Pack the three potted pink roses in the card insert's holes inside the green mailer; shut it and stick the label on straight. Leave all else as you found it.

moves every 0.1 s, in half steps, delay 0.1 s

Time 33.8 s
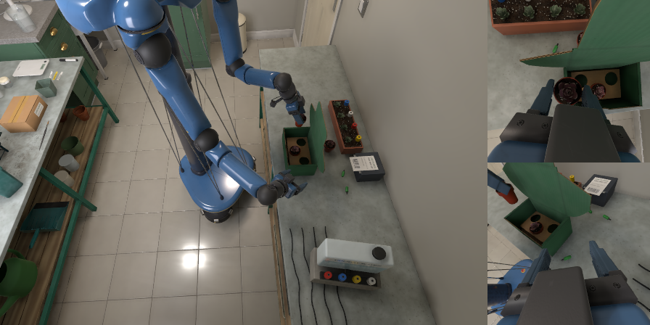C559 R548752382558557558570500429077e457709404 L562749459546588492481502402055e484720521

L510516456498474496500
L508512474497486498500
L503504488498494499500
hold
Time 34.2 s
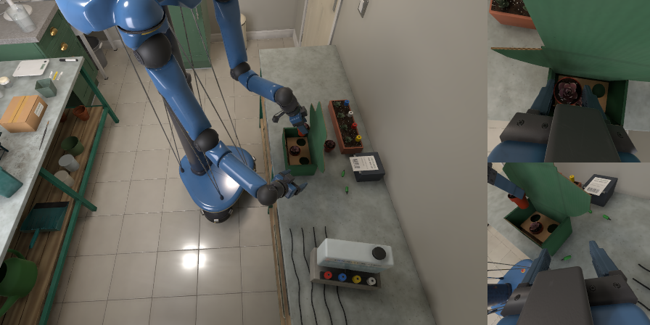C559 R548753382558557558570500429077e457709404 L564751449550587500500500400055e489718512

hold
hold
hold
L500500500
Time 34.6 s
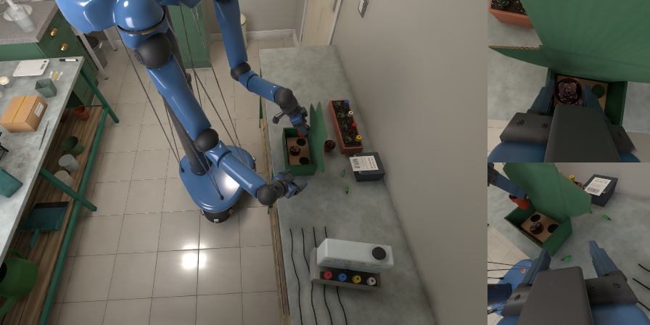C559 R548752382558557558570500429077e457709404 L564751449550587501501500400055e489718512

hold
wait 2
L506516499
L511536498
L508550498
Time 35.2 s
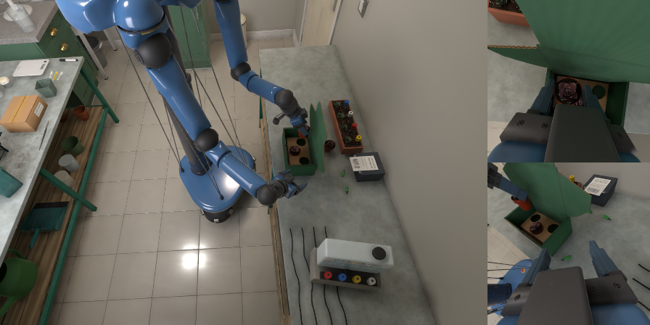C559 R548752382558557558570500429077e457709404 L565754449550587501501500400055e489718512

L503558499
L500564500
L497562501
L497556501
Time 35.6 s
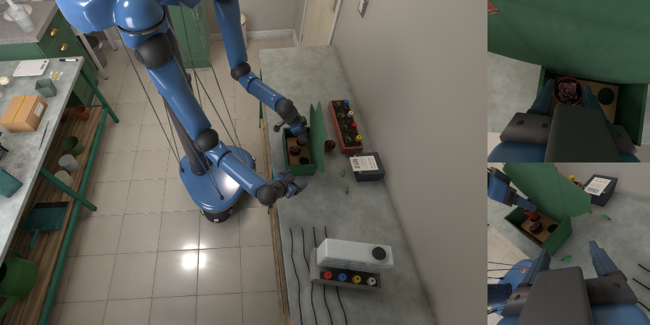C559 R548752382558557558570500429077e457709404 L566768448550587501501500400055e489718512

L499548502
L499534502
L499520502
L499510502
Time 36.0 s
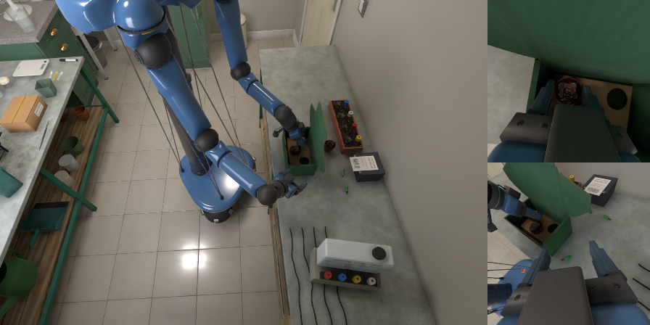C559 R548752382558557558570500429077e457709404 L566777449550587501501500400055e489718512

L499506502498498499510
L499506502499498502505
hold
hold
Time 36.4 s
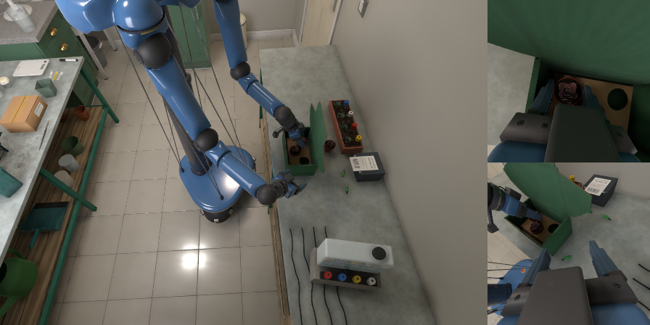C559 R548752382558557558570500429077e457709404 L566777449550586500501500400056e489718512

hold
hold
hold
hold
L488478500
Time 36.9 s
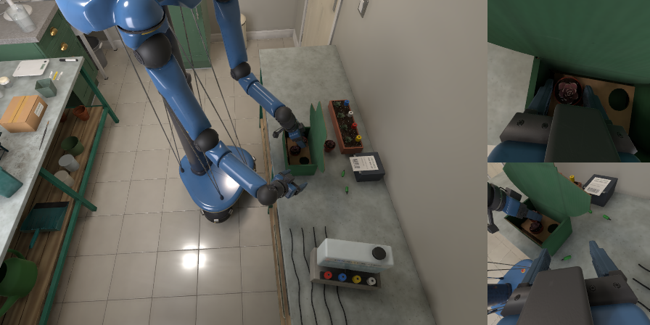C559 R548752382558557558570500429077e457709404 L566778449550587501502500400060e489718512

L476454501
L464438500
L460430500500502500520
L463430502498510499500
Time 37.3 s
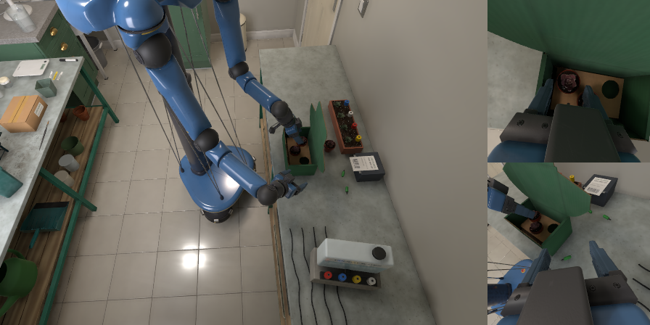C559 R548752382558557558570500429077e457709404 L560768449550587500501500400060e486719515

L475436505496520499500
L486438515494530498500
L494436524494534498500
L505432539494536498500
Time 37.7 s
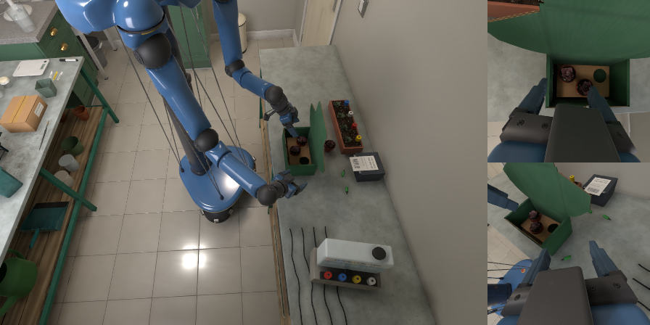C559 R548752382558557558570500429077e457709404 L554753451549586488483496401080e482720521

L517430551494536498500
L528430559495534497500
L538430563495532497500
L547432559493534496500
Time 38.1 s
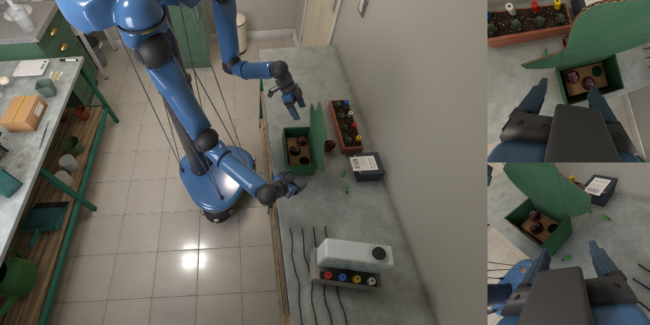C559 R548752382558557558570500429077e457709404 L559737463545584471457492410080e478721528

L554438552493534496500
L560452544494534498500
L562468533497536501500
L565488521500536500500
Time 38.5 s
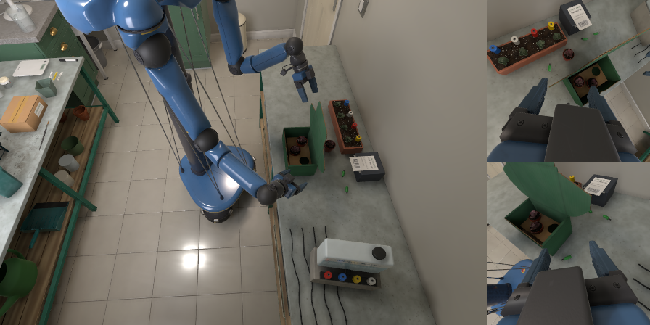C559 R548752382558557558570500429077e457709404 L571725474537582455435488425080e485720525

L566510505503536502500
L567534482506534502500
L566554462504530501500
L557566449504524501500
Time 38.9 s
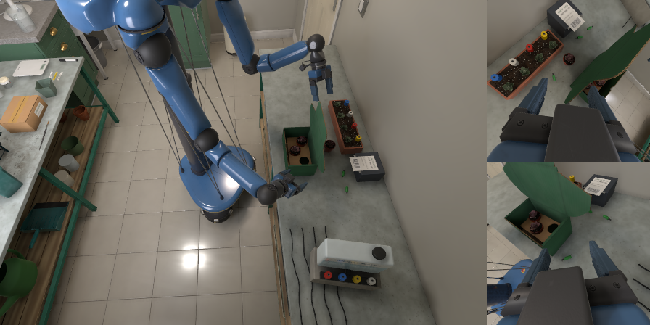C559 R548752383558557558570500429077e457709404 L586729473522583449417489445080e502717522

L546574441505518496500
L534578436506516494500
L524582437506514494500
L517584437504514493500
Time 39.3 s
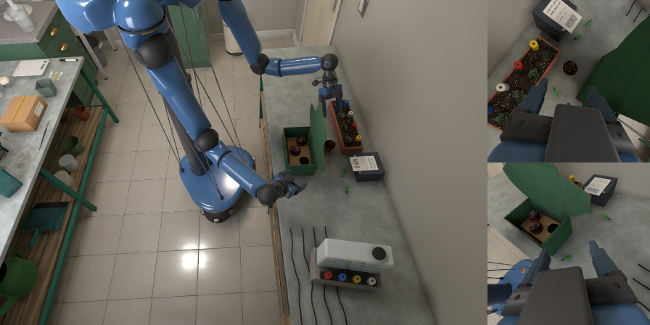C559 R548752382558557558570500429077e457709404 L596746460516585449410492458080e512713517

L509584439505514492500
L501576448507512493500
L496562459507508493500
L495538475503504495500
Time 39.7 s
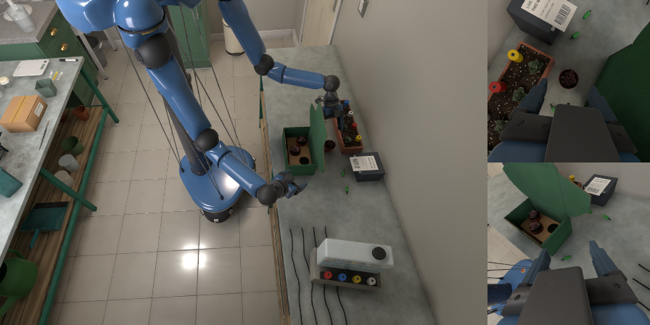C559 R548752382558557558570500429077e457709404 L598763448515586451406497467080e517709511

L495518490502502497500
L498506496
hold
hold
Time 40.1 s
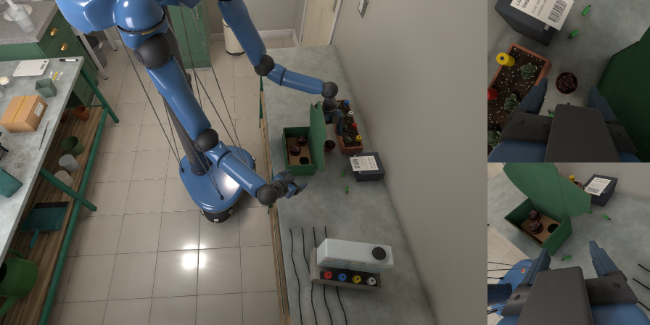C559 R548752382558557558570500429077e457709404 L597767445516587453405500469080e517709509

hold
hold
L501520498
L505538496
L505540492
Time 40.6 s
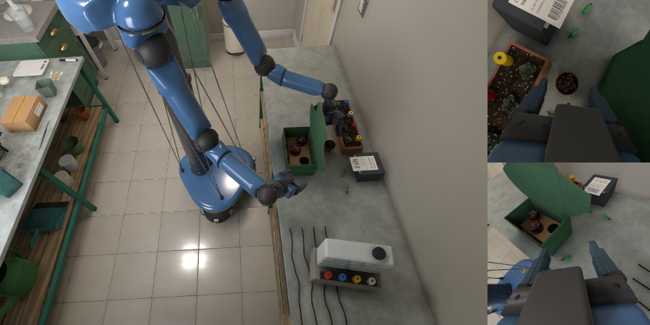C559 R548752382558557558570500429077e457709404 L598770445516587453405500469080e517708509

L506534487500500500472
L504530486
L503522488
L502514494
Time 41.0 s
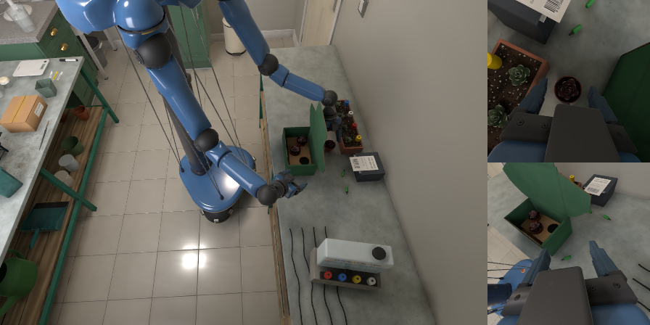C559 R548752382558557558570500429077e457709404 L599778442515587453405500469080e521706506

L502504497
hold
hold
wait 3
L498484499
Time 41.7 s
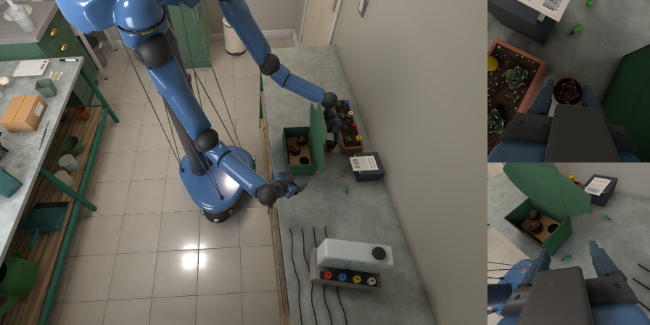C559 R548752382558557558570500429077e457709404 L599779441516587453405500469055e523704505

L500464500
L506440499
L512418496499496502500
L515404495499492502500
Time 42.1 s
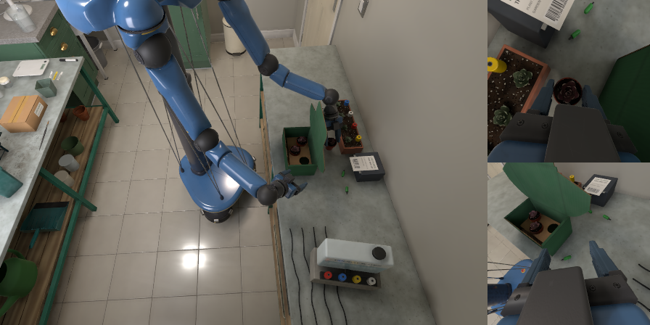C559 R548752382558557558570500429077e457709404 L600772441516587453405500469055e521706506

L512398496502492501500
L507396497502492501500
L502396497499490502500
L496398495499486502500
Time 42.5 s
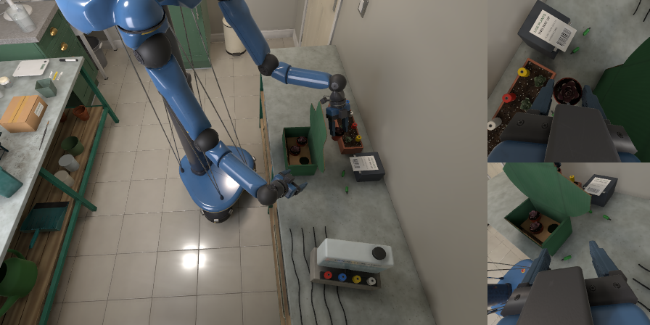C559 R548752382558557558570500429077e457709404 L602749440518587454407499463055e521705505

L489398495500486500500
L482400491500484500500
L475402486500482500500
L466406483500482500500
